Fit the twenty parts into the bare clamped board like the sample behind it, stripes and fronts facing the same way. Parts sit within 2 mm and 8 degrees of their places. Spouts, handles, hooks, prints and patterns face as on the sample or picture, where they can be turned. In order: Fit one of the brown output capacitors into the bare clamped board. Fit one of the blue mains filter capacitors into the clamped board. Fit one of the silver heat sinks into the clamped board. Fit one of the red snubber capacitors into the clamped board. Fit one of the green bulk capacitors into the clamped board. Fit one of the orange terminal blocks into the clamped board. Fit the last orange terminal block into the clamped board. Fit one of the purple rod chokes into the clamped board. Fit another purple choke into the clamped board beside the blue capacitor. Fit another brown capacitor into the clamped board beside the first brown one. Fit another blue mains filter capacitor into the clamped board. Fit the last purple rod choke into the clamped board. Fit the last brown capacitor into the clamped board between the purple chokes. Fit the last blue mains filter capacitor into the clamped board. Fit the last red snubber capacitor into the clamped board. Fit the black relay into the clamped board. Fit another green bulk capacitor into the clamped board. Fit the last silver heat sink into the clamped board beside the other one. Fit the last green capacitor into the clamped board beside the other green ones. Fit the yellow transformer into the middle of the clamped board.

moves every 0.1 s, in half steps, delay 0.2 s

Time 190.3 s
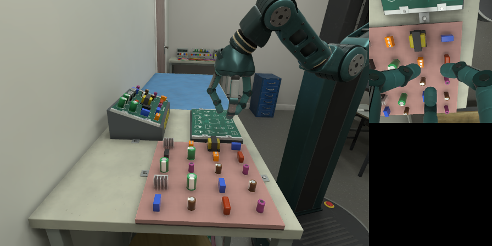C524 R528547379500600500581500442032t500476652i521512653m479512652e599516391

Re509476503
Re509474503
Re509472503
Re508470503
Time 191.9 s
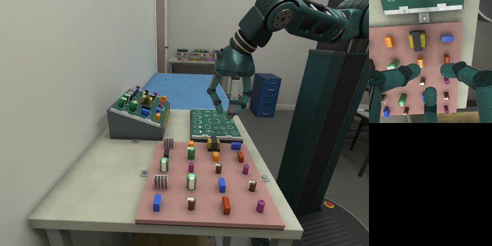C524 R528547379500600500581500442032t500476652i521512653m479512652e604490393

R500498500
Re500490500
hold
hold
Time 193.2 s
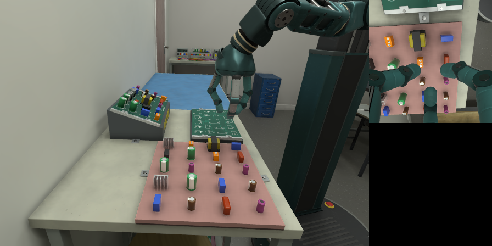C524 R528547379500600500582500442032t500476652i521512653m479512652e604485393

R501500498 B502500494
R501500496500498500500 B502500494
R505498493 B502500494
R504500493500498500500 B503500494
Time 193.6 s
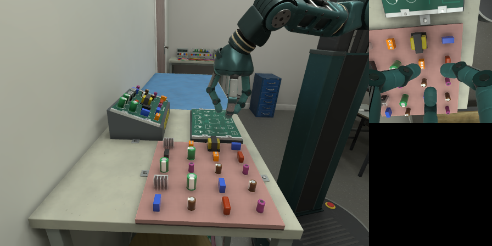C524 R528547381500600500581500441032t500476652i521512653m479512652e604485393

R504500493500496500500 B503500493
R504500493 B503500492
R506500494500498500500 B503500491
R506500494500496500500 B504500490
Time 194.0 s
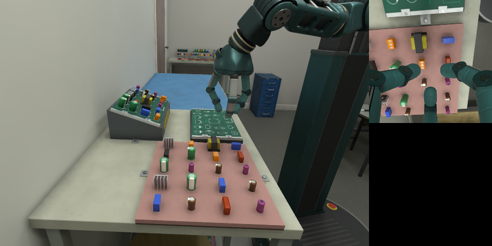C524 R528547381500600500581500442032t500476652i521512653m479512652e604486393

R505500491 B504500490
R505498489500496500500 B504500489
R505498489 B504500489
R507500490500496500500 B504500488
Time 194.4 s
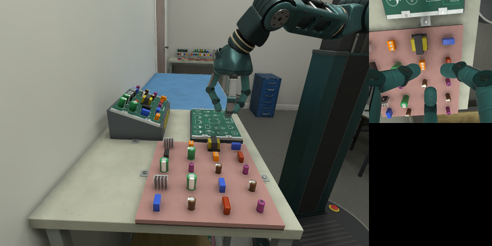C524 R527547381500600500581500441032t500476652i521512653m479512652e604487393

R508500488500494500500 B505500487
R508500486 B505500487
R508500485500496500500 B505500486
R508500485500494500500 B505500486
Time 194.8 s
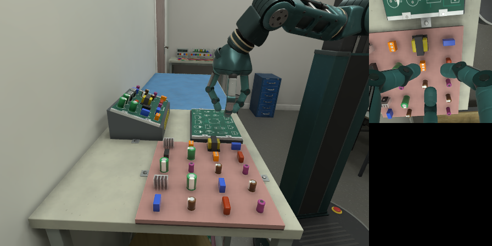C524 R527547382500600500580500441032t500476652i521512653m479512652e605489392

R508500485500494500500 B506500485
R510500484500494500500 B506500485
R510500484500494500500 B506500484
R510500482500494500500 B506500483
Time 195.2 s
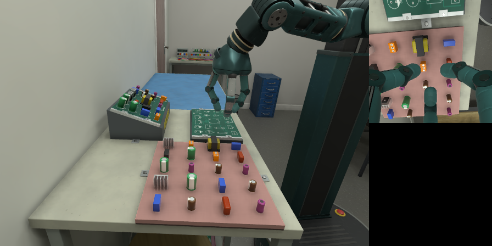C524 R527547382500600500580500440032t500476652i521512653m479512652e605490391

R509498481500494500500 B506500483
R511500482500494500500 B506500483
R511500481500494500500 B507500482
R511500481500492498500 B507500481
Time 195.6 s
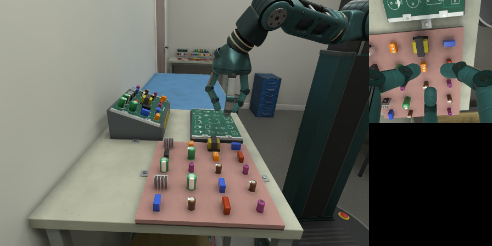C524 R527547383500600500580500440032t500476652i521512653m479512652e605492390

R510500481500492498500 B507500481
R510500479500492500500 B507500481
R512500477500492500500 B508500480
R512500477500492500500 B508500479
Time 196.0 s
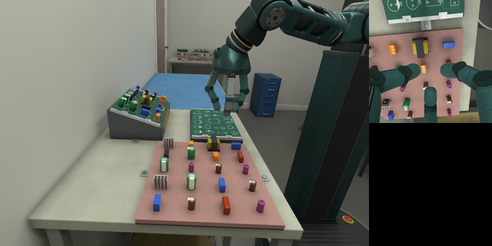C524 R527547383500600500580500440032t500476652i521512653m479512652e605493389

R513500479500492500500 B507500479
R513500477500492500500 B507500479
R513498476500492500500 B508500479
R512500476500492500500 B509500478
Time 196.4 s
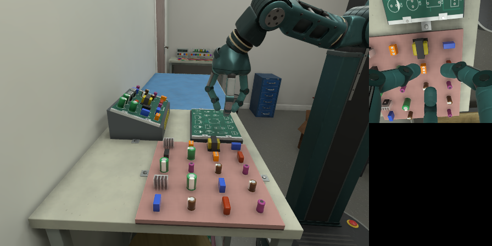C524 R527547384500600500580500440032t500476652i521512653m479512652e605496387

R514502474500492500500 B509500478
R514500474500492500500 B508500477
R513498476500492500500 B508500477
R515500475498492500500 B508500477
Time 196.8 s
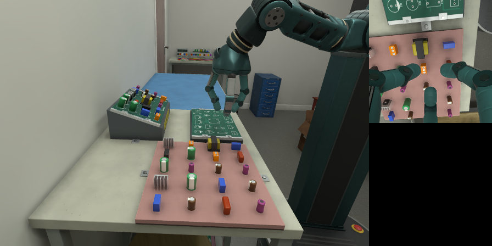C524 R527547384500600500580500440032t500476652i521512653m479512652e606497386

R514500473498490500500 B509500477
R514500473500490500500 B509500476
R515500472500490500500 B509500476
R515500472500490500500 B509500476
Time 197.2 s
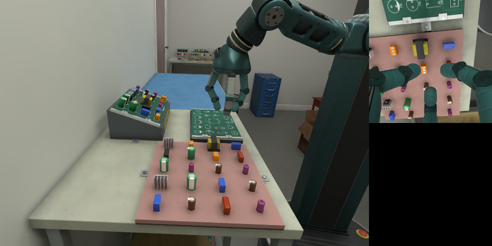C524 R527547384500600500580500439032t500476652i521512653m479512652e606500384

R514500472500492500500 B509500476
R516500473500492498500 B509500475
R515500473500490500500 B509500475
R513500471500490500500 B509500475
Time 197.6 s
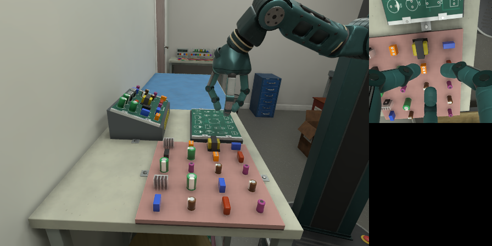C524 R528547384500600500579500439032t500476652i521512653m479512652e606502382

R514500470500490500500 B510500475
R516500472500490500500 B510500475
R517500469500490500500 B509500475
R515500471500490500500 B509500475
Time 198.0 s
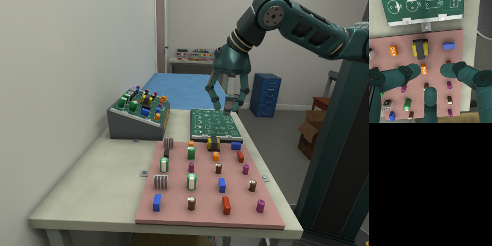C524 R527547384500600500579500439032t500476652i521512653m479512652e605504381

R517500472499490498500 B509500475
R515500470499490498500 B510500475
R515500469500490500500 B510500475
R514500469500490500500 B510500475
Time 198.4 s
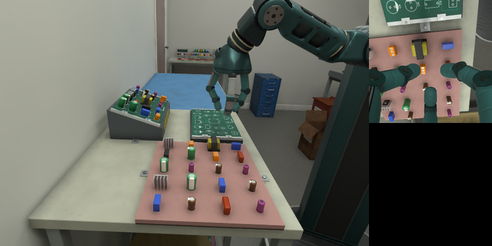C524 R528547384500600500579500439032t500476652i521512653m479512652e605506379

R514500471500490500500 B509500474
R516500472500490500500 B509500474
R517500473498490501500 B509500475
R515500471498490501500 B509500475
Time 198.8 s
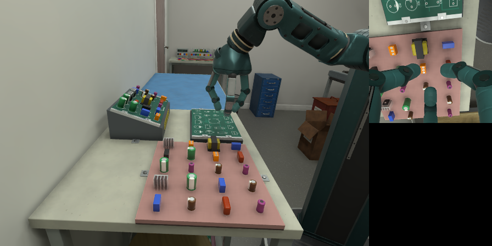C524 R528547384500600501579500439032t500476652i521512653m479512652e605508377

R514500469500490500500 B509500475
R515500468500490500500 B510500475
R515500469499490498500 B510500476
R514500472499490498500 B509500476
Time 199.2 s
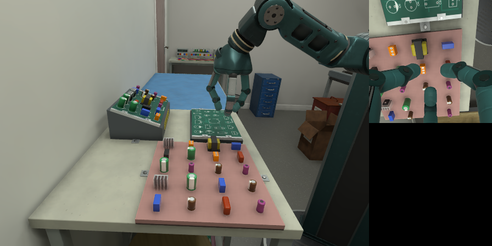C524 R528547384499600500579501439032t500476652i521512653m479512652e605509376

R513500471500490500500 B509500475
R516500472500490500500 B509500475
R515500472500490500500 B509500476
R515500471500490500500 B509500477
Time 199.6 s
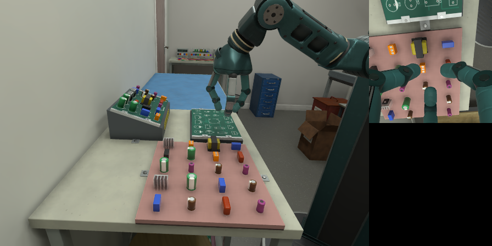C524 R528547383500600500579500439032t500476652i521512653m479512652e604511375

R514500471500490500500 B509500477
R514500471500490500500 B509500477
R514500472499492498500 B508500477
R514500472499492498500 B508500477
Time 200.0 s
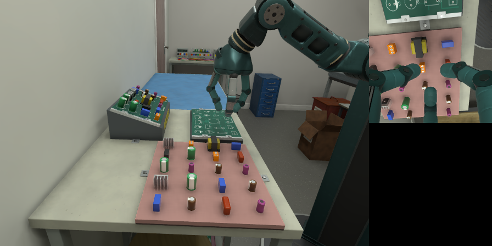C524 R528547383500600500580500440032t500476652i521512653m479512652e604513373

R514500473500490500500 B509500478
R514500473500490500500 B509500478
R512500474500492500500 B508500478
R512500474500492500500 B508500479
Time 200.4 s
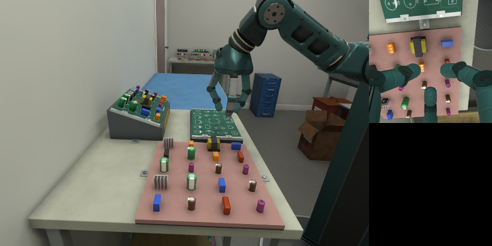C524 R528547383500600500580500440032t500476652i521512653m479512652e603514372

R514500474500492500500 B508500480
R512500475500492500500 B507500479
R513500476500492500500 B507500479
R513500476500492500500 B507500481
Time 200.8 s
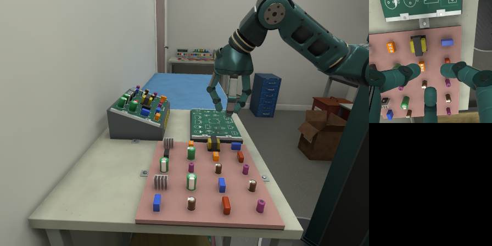C524 R528547382500600500580500440032t500476652i521512653m479512652e603515371

R511500474499492499500 B508500482
R511500477499492499500 B507500481
R510500477500492500500 B507500481
R511500478500492500500 B507500482
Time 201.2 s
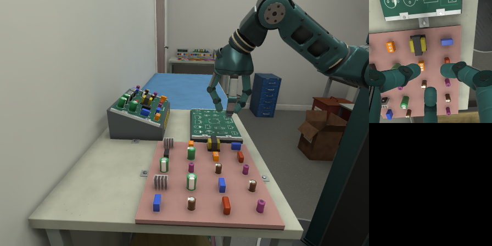C524 R528547382500600500580500440032t500476652i521512653m479512652e602516370

R513500479500492500500 B507500483
R511500478500492500500 B506500484
R509500479500494500500 B506500484
R509500479500494500500 B506500484
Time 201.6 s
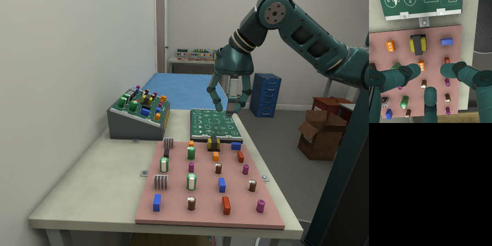C524 R528547381500600500580500440032t500476652i521512653m479512652e602517369

R510500480500494500500 B506500485
R509500482498494499500 B505500486
R509500482498494499500 B505500486
R508500481499494502500 B505500487
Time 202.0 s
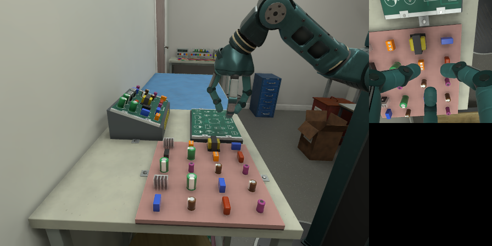C524 R528547381500600501580500440032t500476652i521512653m479512652e602517368

R507500483499494502500 B505500488
R506500485500494500500 B504500488
R507500486500494500500 B504500488
R507500486500496500500 B504500489
